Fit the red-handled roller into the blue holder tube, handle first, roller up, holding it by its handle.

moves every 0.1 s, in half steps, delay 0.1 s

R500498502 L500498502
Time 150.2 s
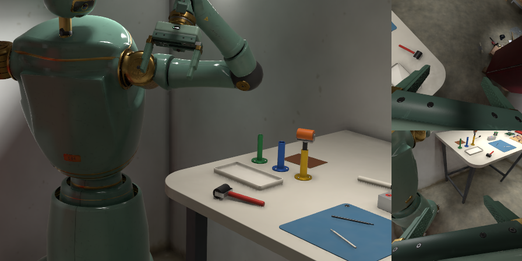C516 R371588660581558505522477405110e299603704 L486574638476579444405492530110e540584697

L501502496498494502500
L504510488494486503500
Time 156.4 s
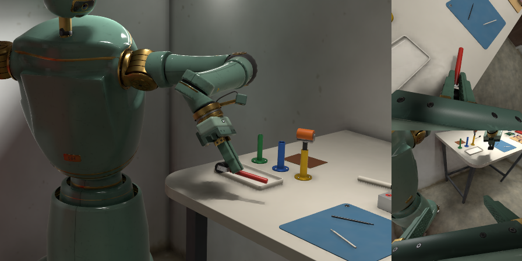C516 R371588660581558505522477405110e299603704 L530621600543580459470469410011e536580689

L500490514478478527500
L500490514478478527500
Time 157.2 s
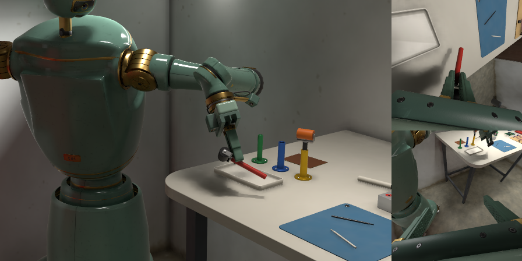C516 R371588660581558505522477405110e299603704 L531616606526580446516441421011e541593701

L505484521484478530500e505530527
L507482523484480530500e504530531
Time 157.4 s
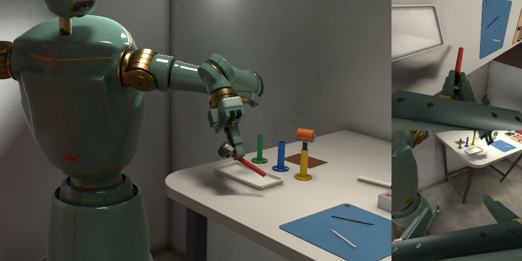C516 R371588660581558505522477405110e299603704 L531615608521579443529439426011e542596704

L509480525484480528500
L509478525484478530500
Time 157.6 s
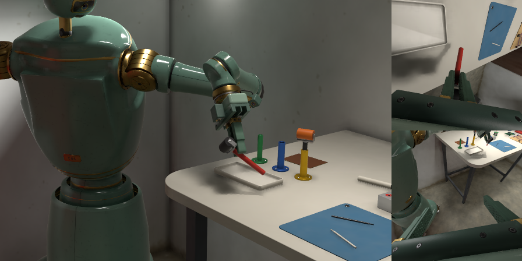C516 R371588660581558505522477405110e299603704 L532613610518578440537439430011e542600707

L511478528486478530500
L513478528488478531500
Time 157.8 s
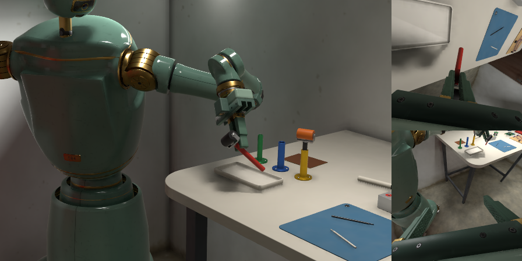C516 R371588660581558505522477405110e299603705 L533611613514576437552440439011e542604710

L514476530488478531500
L516474532490478531500
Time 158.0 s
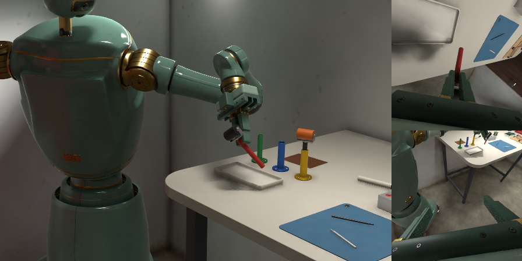C516 R371588660581558505522477405110e299603704 L534608616510575434563444446011e541607712

L517474537490478531500
L521474539492478531500
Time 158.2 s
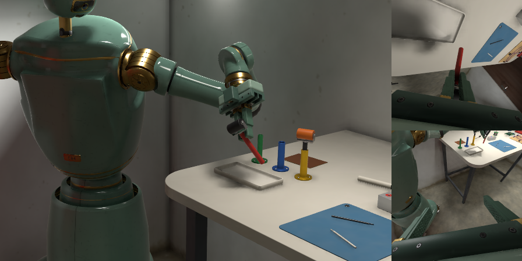C516 R371588660581558505522477405110e299603704 L536606619508574433571449451011e541610713

L525474542494476531500
L527474544494476531500
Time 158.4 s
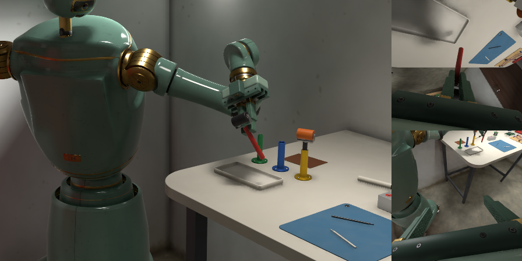C516 R371588660581558505522477405110e299603704 L539603624504573431582458461011e540612715

L530472548496474532500
L534474553498474532500
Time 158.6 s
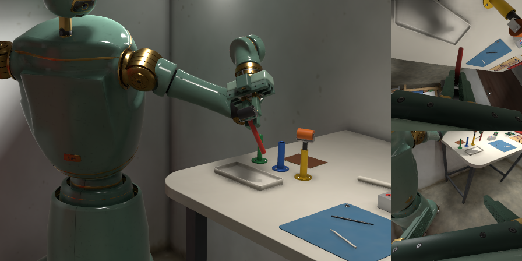C516 R371588660581558505522477405110e299603704 L542600629502572430590468470011e540614717

L539478555498474530500
L547482560498472528500e503498537
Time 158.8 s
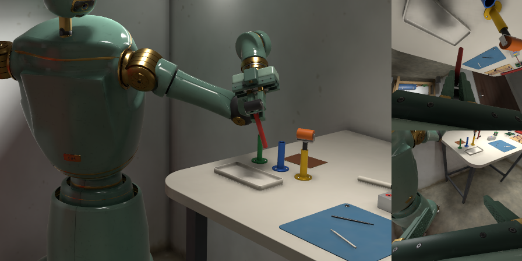C516 R371588660581558505522477405110e299603704 L544598633501571430594475476011e540615719

L554488563498472528500e504494545
L558494566498474528500e502496549
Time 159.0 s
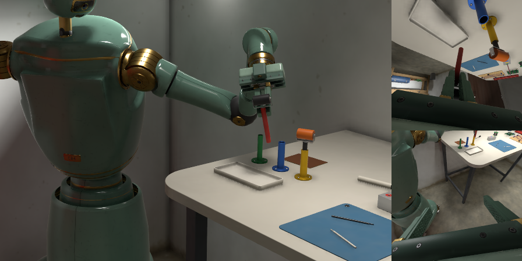C516 R371588660581558505522477405110e299603704 L551597641501571430599488489011e540614723

L553502557497478522500e497506540
L543508544498482516500
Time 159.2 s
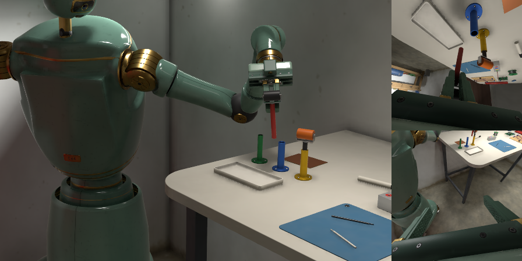C516 R371588660581558505522477405110e299603704 L556597646500570429600495495011e540615728

L525506523
hold
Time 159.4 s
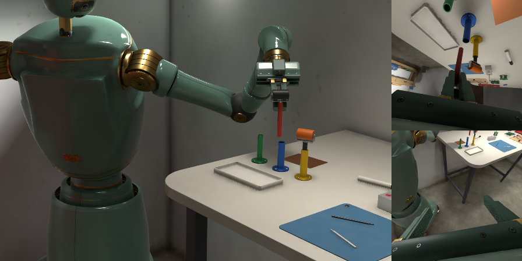C516 R371588660581558505522477405110e299603704 L560598650501570429600500501011e539616729

hold
hold
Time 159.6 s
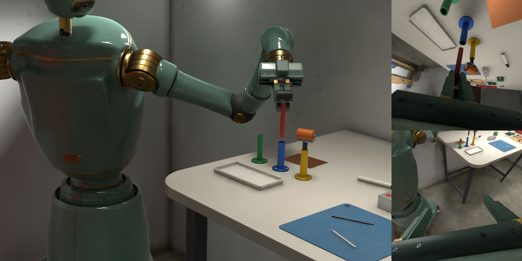C516 R371588660581558505522477405110e299603704 L560598650501570429600500501011e539616729

L500502502
L501506504498500500500
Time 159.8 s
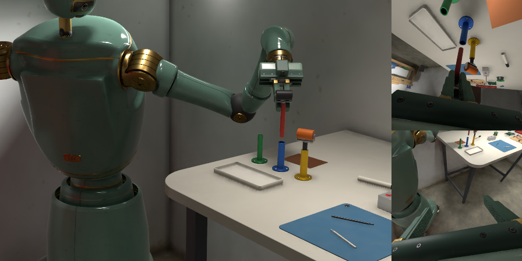C516 R371588660581558505522477405110e299603704 L560598650501570429600500501011e539616730

L501508506
L501510506
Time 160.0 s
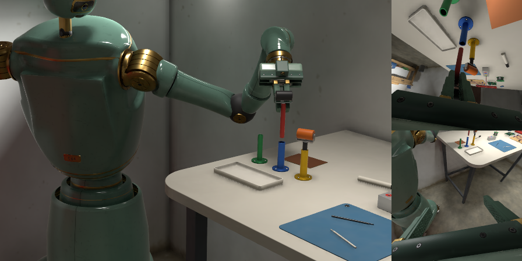C516 R371588660581558505522477405110e299603704 L560599650501570428600500501011e539617730

L501510504
L500510502
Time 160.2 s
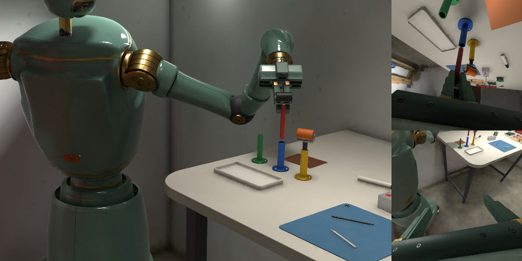C516 R371588660581558505522477405110e299603704 L560600651501570428600500501011e538618731

L500510500
L500510500
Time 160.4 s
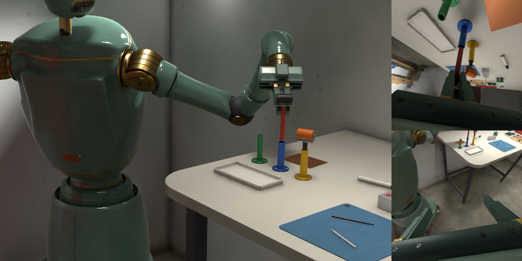C516 R371588660581558505522477405110e299603704 L560601651501570428600499501011e538619731

L500510502
L500510502
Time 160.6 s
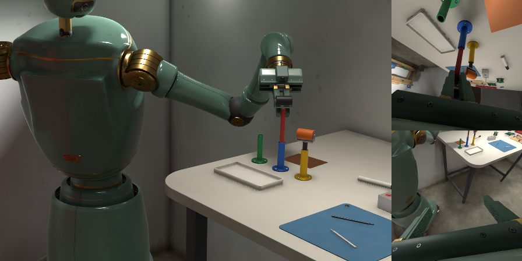C516 R371588660581558505522477405110e299603704 L560602651501570428600500501011e538620731

hold
hold
